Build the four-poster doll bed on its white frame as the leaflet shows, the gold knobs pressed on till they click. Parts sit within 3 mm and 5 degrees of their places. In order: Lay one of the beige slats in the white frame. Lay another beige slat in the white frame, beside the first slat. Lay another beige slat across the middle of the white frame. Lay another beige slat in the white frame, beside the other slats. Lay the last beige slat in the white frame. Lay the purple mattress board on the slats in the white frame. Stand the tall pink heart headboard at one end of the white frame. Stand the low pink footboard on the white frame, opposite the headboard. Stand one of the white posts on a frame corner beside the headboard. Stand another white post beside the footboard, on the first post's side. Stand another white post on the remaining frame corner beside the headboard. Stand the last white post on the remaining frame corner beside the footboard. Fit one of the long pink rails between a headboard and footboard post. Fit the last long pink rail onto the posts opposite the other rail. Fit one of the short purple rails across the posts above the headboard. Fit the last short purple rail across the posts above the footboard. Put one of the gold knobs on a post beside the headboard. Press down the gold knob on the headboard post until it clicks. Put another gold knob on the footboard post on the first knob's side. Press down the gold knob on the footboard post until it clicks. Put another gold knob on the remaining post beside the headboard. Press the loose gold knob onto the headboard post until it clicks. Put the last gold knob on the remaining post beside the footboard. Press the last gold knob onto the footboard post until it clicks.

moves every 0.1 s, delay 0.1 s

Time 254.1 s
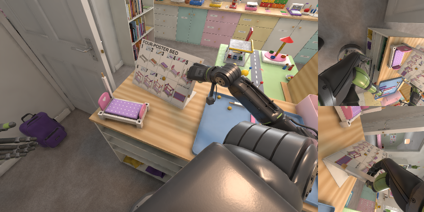C550 R542604385524568570408493539014t515532624i524561626m506562625r490542557l478542552e602594292 L393592302591518538521403494096t515512623i521394624m504394625r487393622l472396602e376531213 E463549

R446500490516496492500e471526515
R447500486516496492500e467530510
R448500485516496493500e463531506
R448499486515496493500e459531504
R448500486514496493500
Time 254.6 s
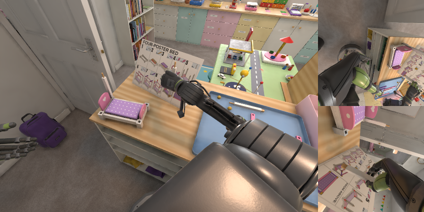C550 R513604381527540588405496531014t515532624i524561626m506562625r490542557l478542552e586608299 L393593302591518538521403494096t515512623i521394624m504394625r487393622l472396602e376531213 E463549

R448504486511497495500
R451508487508498496500
R459515489506498497500
R470522491
R484523495501499500500
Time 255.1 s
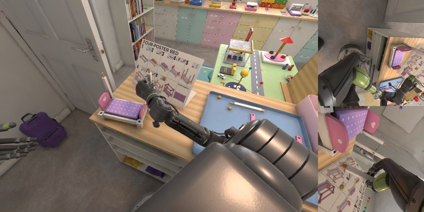C550 R486607375526520594404500526014t515532624i524561626m506562625r490542557l478542552e562622298 L393593302591518538521402494096t515512623i521394624m504394625r487393622l472396602e377531213 E463549

R495519498
R501511499
hold
hold
hold
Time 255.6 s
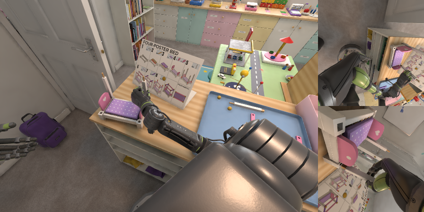C550 R482615374525519595403500526014t515532624i524561626m506562625r490542557l478542552e559624294 L393593302591518538521403494096t515512623i521394624m504394625r487393622l472396602e376531213 E463549

hold
hold
R502499500
hold
R502499500
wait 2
R500498499500499501500
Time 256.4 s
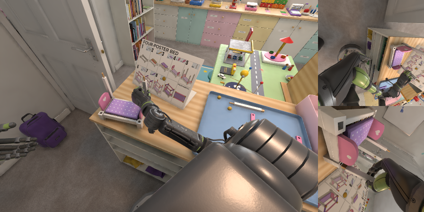C550 R482615374525519595403500526014t515532624i524561626m506562625r490542557l478542552e560624294 L393593302591518538521403494096t515512623i521394624m504394625r487393622l472396602e377531213 E463549

R499499498500499502500
R500500498
hold
R501501499
R501502499
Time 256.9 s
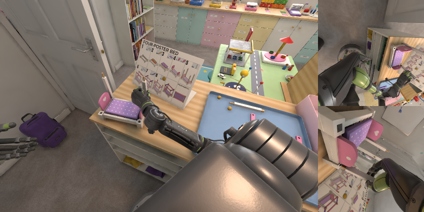C550 R482615373524520595403499525014t515532624i524561626m506562625r490542557l478542552e560624293 L393593302591518538521403494096t515512623i521394624m504394625r487393622l472396602e377531213 E463549

R501502500
R501502500
R501502499
R501502499
hold
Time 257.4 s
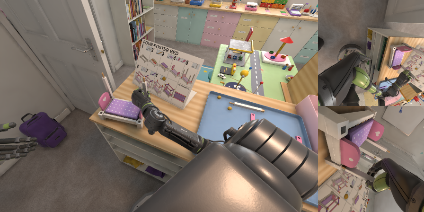C550 R482617373524520595403499525014t515532624i524561626m506562625r490542557l478542552e560625292 L393593302591518538521403494096t515512623i521394624m504394625r487393622l472396602e377531213 E463549

hold
hold
R501501500
R501503500
R501503499
R501503499
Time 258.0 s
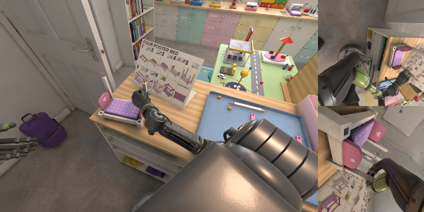C550 R482619373524520595403499525014t515532624i524561626m506562625r490542557l478542552e560625292 L393593302591518538521403494096t515512623i521394624m504394625r487393622l472396602e377531213 E463549

R501504499
R501504500
R501502500
R501501500t500506499i500496499
Rt500502500i500499500m500499500
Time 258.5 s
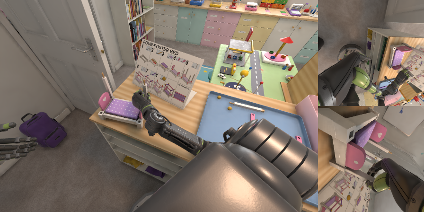C550 R482621373524520595403499525014t515532624i524561626m506562625r490542557l478542552e560625291 L393593302591518538521403494096t515512623i521394624m504394625r487393622l472396602e377531213 E463549

Rt500499500i500501500m500501500
Rt500497500i500503500m500504500
Rt500495500i500505500m500506500
Rt500494500i500507500m500506500r500498503l500500502
R501499499t500496500i500505500m500503500r500498506l500498505
